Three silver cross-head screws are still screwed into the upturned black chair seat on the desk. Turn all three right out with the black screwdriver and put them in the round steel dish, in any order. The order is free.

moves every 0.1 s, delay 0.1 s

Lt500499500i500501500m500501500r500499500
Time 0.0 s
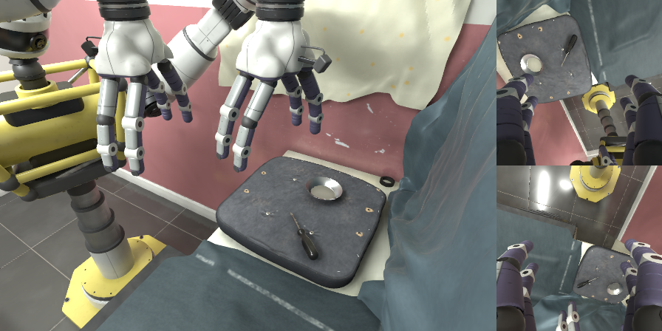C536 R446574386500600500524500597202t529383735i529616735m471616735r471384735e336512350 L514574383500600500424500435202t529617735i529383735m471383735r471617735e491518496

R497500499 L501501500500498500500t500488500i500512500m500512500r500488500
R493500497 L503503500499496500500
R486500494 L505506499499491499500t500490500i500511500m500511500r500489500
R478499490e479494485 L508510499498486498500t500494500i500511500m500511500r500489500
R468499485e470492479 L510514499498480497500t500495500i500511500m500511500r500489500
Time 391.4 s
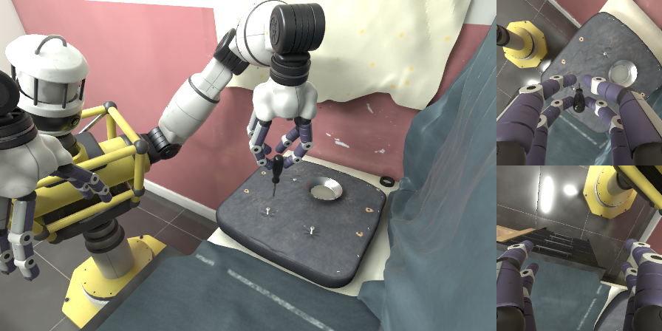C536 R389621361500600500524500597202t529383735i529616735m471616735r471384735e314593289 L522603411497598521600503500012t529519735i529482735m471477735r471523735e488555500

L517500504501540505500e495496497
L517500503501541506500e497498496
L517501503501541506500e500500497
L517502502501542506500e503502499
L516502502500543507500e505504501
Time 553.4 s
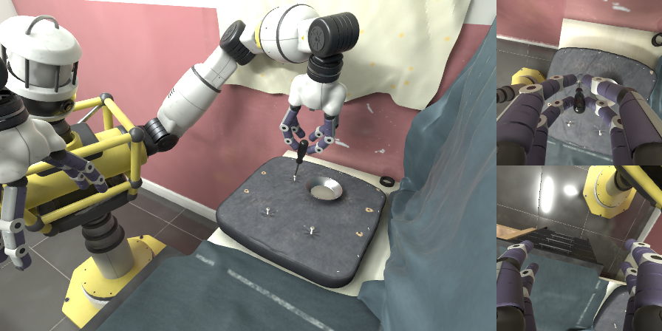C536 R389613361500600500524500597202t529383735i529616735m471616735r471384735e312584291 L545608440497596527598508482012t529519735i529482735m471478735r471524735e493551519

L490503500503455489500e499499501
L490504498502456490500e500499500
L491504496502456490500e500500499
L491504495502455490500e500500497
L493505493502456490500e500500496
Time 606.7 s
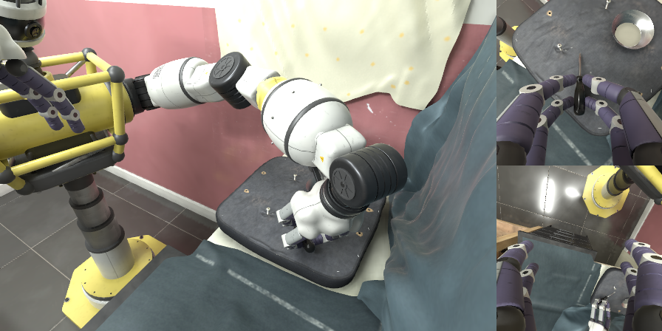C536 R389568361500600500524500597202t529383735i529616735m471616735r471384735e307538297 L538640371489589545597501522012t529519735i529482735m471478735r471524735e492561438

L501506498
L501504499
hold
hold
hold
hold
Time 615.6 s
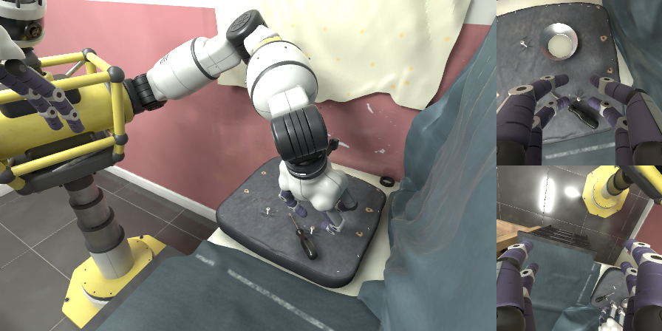C536 R389568361500600500524500597202t529383735i529616735m471616735r471384735e306539297 L550633385532589532572499431046t529535735i529464735m471464734r471535735e503539472

L500500500500500501500
hold
hold
hold
L500503500t500496500i500504500m500503500r500496500
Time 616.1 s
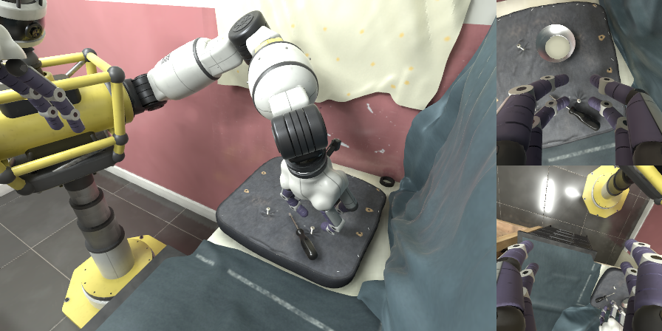C536 R390568361500600500524500597202t529383735i529616735m471616735r471384735e307538297 L551633386532589532570500429046t529535735i529464735m471464734r471535735e504540474

L500506500t500494500i500511500m500511500r500494500
L500510500i500506500
L500513500t500494500i500506500m500505500r500494500
L500515500t500499500i500501500r500499500
L500514500t500494498i500510497m500507498r500492497
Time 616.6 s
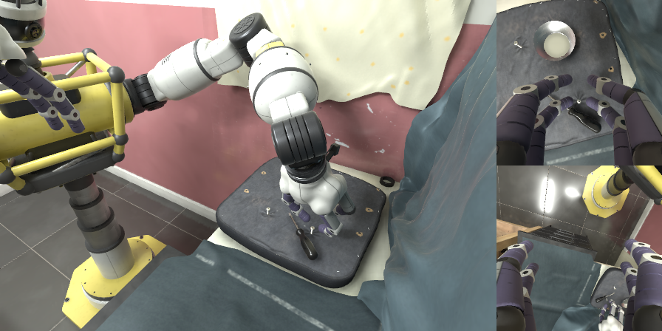C536 R389568361500600500524500597202t529383735i529616735m471616735r471384735e307538297 L551637385532589532570500429032t529529735i529472735m471474734r471529735e505541473

L500512500t500499500i500502500m500501500r500499500
L500509500t500494498i500508497m500508497r500492497
L500506500t500490497i500512496m500513496r500486496
L500503500t500499500i500502500m500502500r500498500
L500501500t500504502i500493503m500493503r500505503
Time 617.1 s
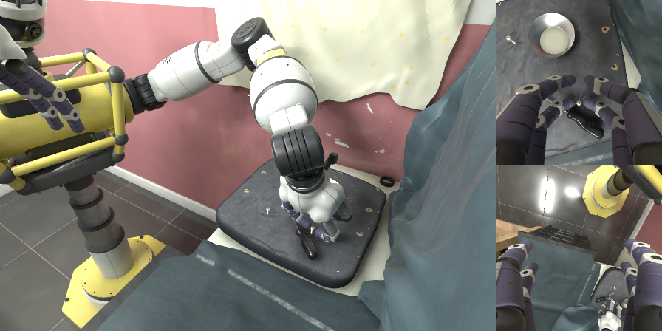C536 R389568361500600500524500597202t529383735i529616735m471616735r471384735e307538297 L551643386532589532570500429009t529519732i529485731m471483732r471517731e506544473

Lm500491503r500508503
Lm500491503r500507503
Lm500493502r500506502
Lm500509499r500491499
Lm500515495r500486495
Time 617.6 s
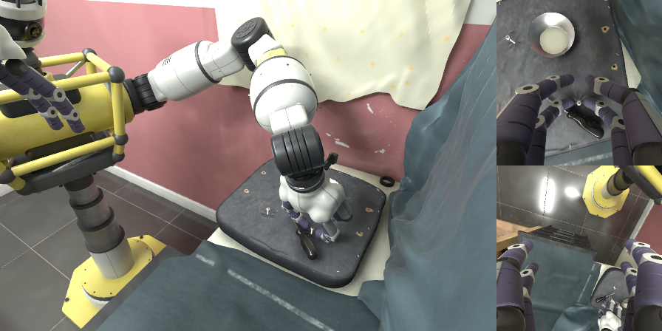C536 R389568361500600500524500597202t529383735i529616735m471616735r471384735e307538297 L551643385532589532570500429024t529524734i529476735m471476734r471523734e506544473

hold
Lr500492496
Lm500505497r500494497
hold
hold
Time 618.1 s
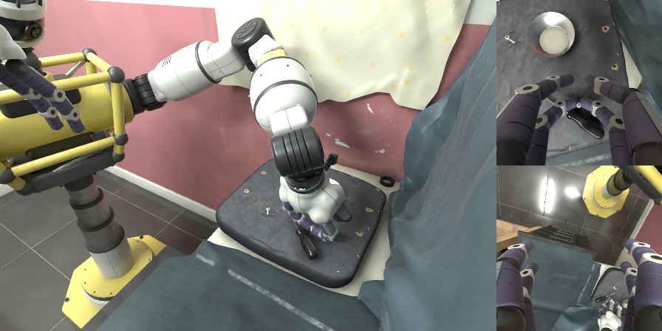C536 R389568361500600500524500597202t529383735i529616735m471616735r471384735e307538297 L551643385532589532570500429024t529524734i529475735m471487731r471513731e506544473

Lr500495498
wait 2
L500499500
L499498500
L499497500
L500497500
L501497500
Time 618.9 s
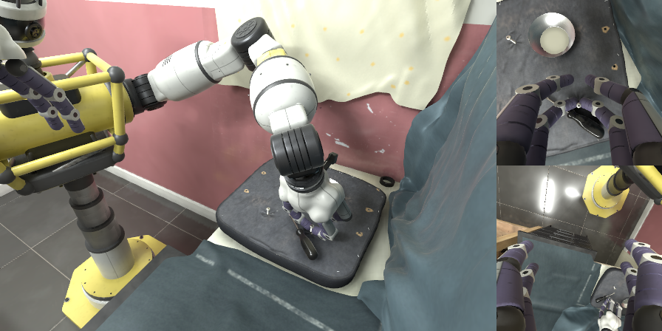C536 R389568361500600500524500597202t529383735i529616735m471616735r471384735e307538297 L550643385532589532570500429024t529524734i529475735m471487730r471513730e506544473

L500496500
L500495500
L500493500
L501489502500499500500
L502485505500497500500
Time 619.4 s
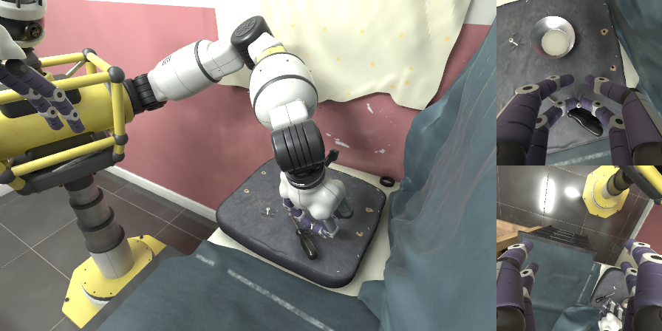C536 R390568361500600500524500597202t529383735i529616735m471616735r471384735e307538297 L551640386532589532570500429024t529525734i529475735m471488730r471511730e505542474

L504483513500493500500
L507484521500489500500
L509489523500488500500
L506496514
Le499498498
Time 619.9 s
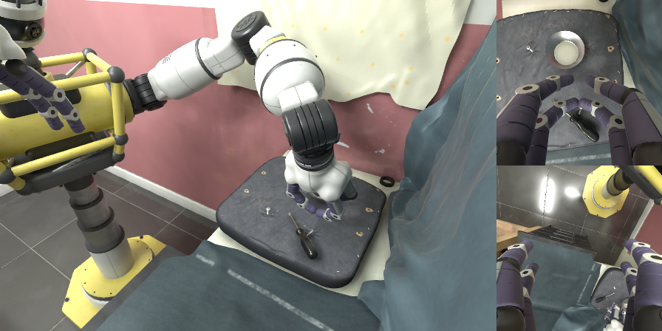C536 R389568361500600500524500597202t529383735i529616735m471616735r471384735e307539297 L553632394527590535580499440024t529525734i529475735m471488730r471511730e506540478

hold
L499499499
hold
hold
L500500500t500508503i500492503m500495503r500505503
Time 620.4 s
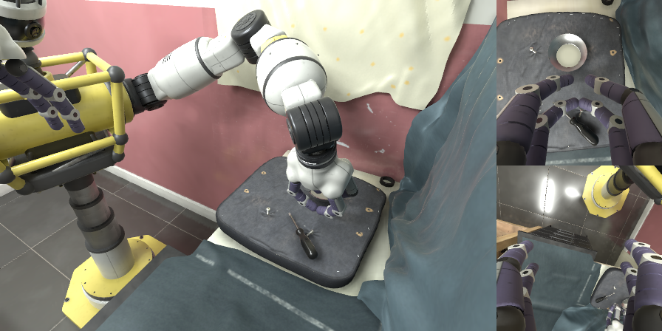C536 R390568361500600500524500597202t529383735i529616735m471616735r471384735e307538297 L553632395527589536581500441024t529525734i529475735m471488730r471511730e506540478

Lt500528507i500467508m500467511r500533511
Lt500559507i500442505m500436514r500563514
Lt500568500i500423497m500422505r500586503
Lt500557493i500441492m500427493r500569494
Lt500532493i500465493r500545491
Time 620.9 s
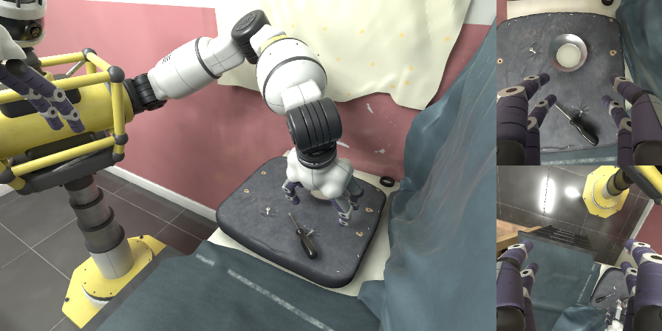C536 R389568361500600500524500597202t529383735i529616735m471616735r471384735e307538297 L553632395527589536581500441163t529593741i529405740m471417743r471586742e506540478

Lt500515496
Lt500506499
Lt500505499
Lr500501499
Lt500496500i500503500m500503500r500498499
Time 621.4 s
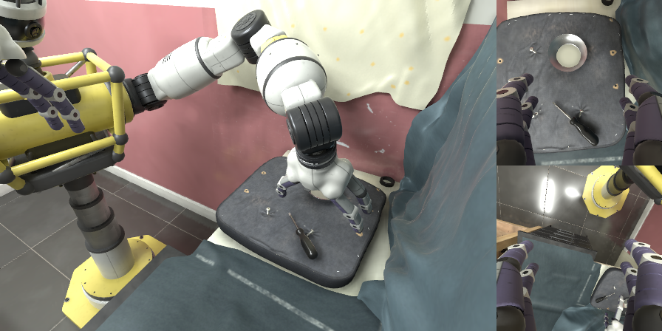C536 R389568361500600500524500597202t529383735i529616735m471616735r471384735e307538297 L553632395527589536581500441202t529618735i529383735m471384734r471616735e506540478

L500500499499502501500t500486500i500512500m500512500r500489500
L500500497497504502500m500512500r500488500
L500500495495508504500t500491500i500510500m500511500r500489500
L500500493493513506500t500494500i500510500m500511500r500489500
L500501491491518509500t500495500i500511500m500511500r500489500
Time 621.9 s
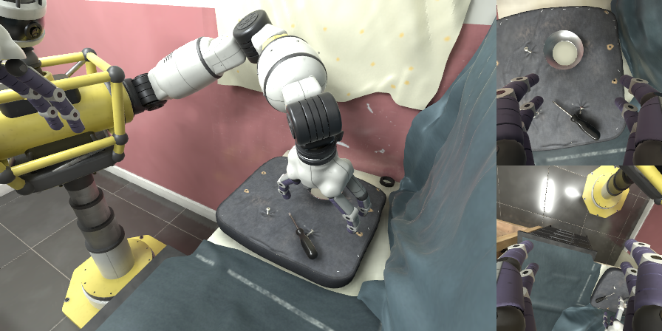C536 R389568361500600500524500597202t529383735i529616735m471616735r471384735e306538297 L553632392526593527573500431178t529602735i529399735m471400735r471600735e508540484

L500501489490521511500t500494500i500510500m500511500r500489500
L501502488491520511500t500493500i500510500m500511500r500489500
L501502488492517511500t500492500i500511500m500511500r500489500
L501502490494513509500t500492500i500510500m500511500r500489500
L501500494496508506500t500492500i500511500m500512500r500489500
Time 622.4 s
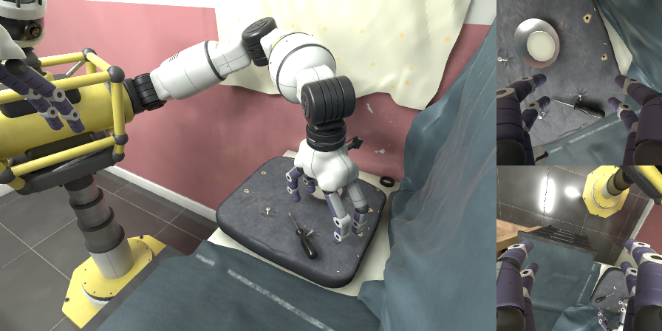C536 R390568361500600500524500597202t529383735i529616735m471616735r471384735e306538297 L553633385513599508545501411150t529591735i529416735m471418735r471582735e514547493

L500500497498504503500t500491500i500511500m500512500r500489500
L500500499t500491500i500511500m500512500r500489500
Lt500491500i500511500m500512500r500489500
Lt500491500i500511500m500512500r500488500
Lt500490500i500511500m500512500r500488500
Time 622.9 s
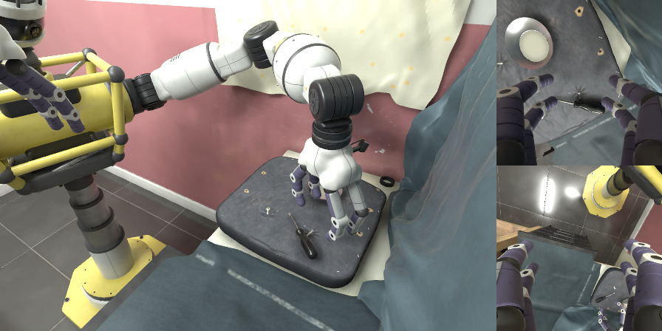C536 R389568361500600500524500597202t529383735i529616735m471616735r471384735e307538297 L553633384511599505542500409118t529576735i529433735m471437735r471565735e514548494

Lt500490500i500512500m500512500r500488500
Lt500489500i500512500m500512498r500488500
Lt500489499i500512498m500512490r500488493
Lt500488499i500513490m500512484r500487485
Lt500488499i500512484m500512479r500487477
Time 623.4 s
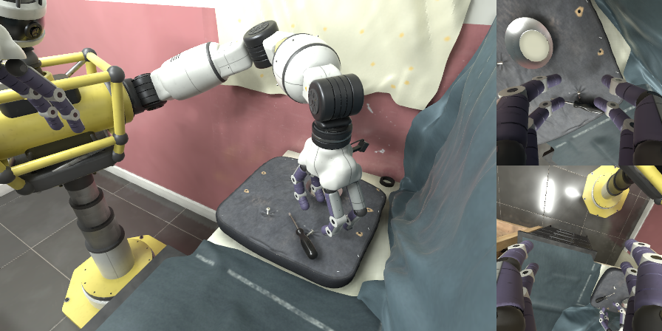C536 R389568361500600500524500597202t529383735i529616735m471616735r471384735e307538297 L553633384511599505542500409086t529561735i529449734m471455728r471547731e514548494

Lt500488496i500513479m500511486r500489483
Lt500489489i500511485m500510492r500490491
Lt500489484i500510492m500509498r500490498
Lt500488481i500509498m500506499r500494499
Lt500489487i500505500m500504500r500495500
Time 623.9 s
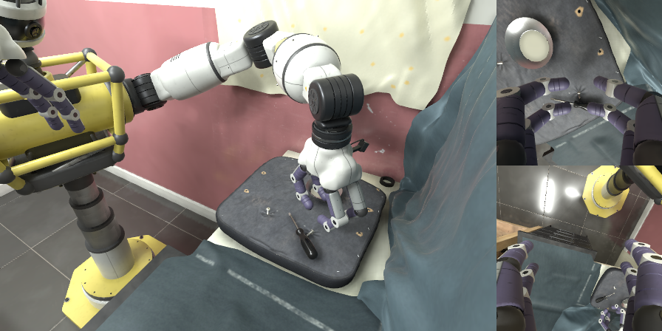C536 R389568361500600500524500597202t529383735i529616735m471616735r471384735e307538297 L553633384511599505542500409046t529540720i529469711m471472710r471529711e514548494

Lt500492494i500504500
Lt500494498
Lt500494500
L500501500t500497499i500502499m500502499r500498499
L500504500t500497500i500501500m500501500r500499500
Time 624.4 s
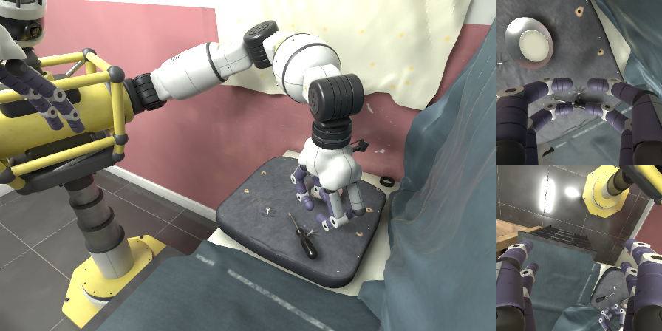C536 R389568361500600500524500597202t529383735i529616735m471616735r471384735e307538297 L553634384511599505542500409027t529527710i529475710m471475710r471525710e514548494

L500508500t500498499i500504498m500504498r500496498
L500515500t500500501i500500501m500500501r500500501e501503501
L500520500t500500501i500499501m500499501r500501501e502505501
L500521500r500502501e502505501
L501519500t500499500e503507502
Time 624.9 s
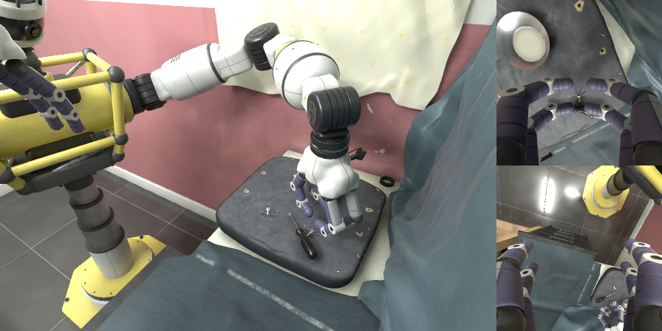C536 R390568361500600500524500597202t529383735i529616735m471616735r471384735e306538297 L553642384511599506542501409025t529526711i529475711m471475711r471524711e515550494

L500516500e503507502
L500513500
L500509500
L500505500
L500503501
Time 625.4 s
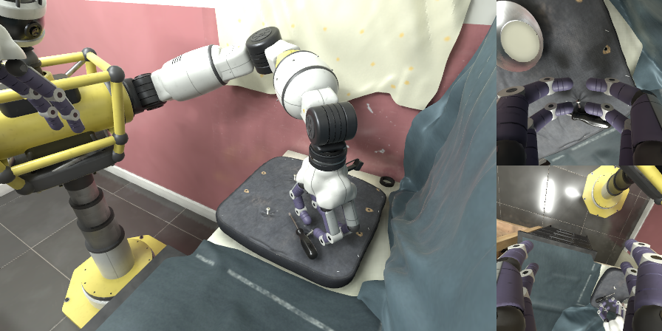C536 R389568361500600500524500597202t529383735i529616735m471616735r471384735e307538297 L553648384511599506542501409025t529525711i529475711m471475711r471525711e516552494

hold
hold
hold
L500501500
L500502500
L500503500
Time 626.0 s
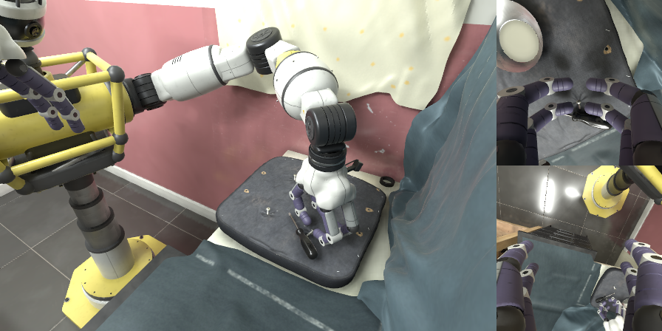C536 R389568361500600500524500597202t529383735i529616735m471616735r471384735e306538297 L553649384511599505542500409025t529525711i529475711m471475711r471525711e517553494

L500504500
L500504500
L500503500
L500503500
L500503500
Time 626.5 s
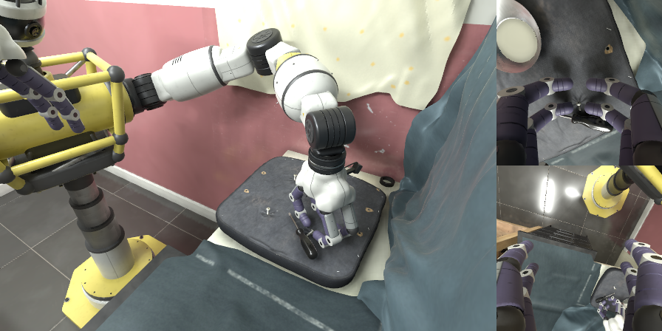C536 R389568361500600500524500597202t529383735i529616735m471616735r471384735e306538297 L553650384511599505542500409025t529525711i529475711m471475711r471525711e517554494

L500504500
L500504500
L500503500
L500503500
L500500500
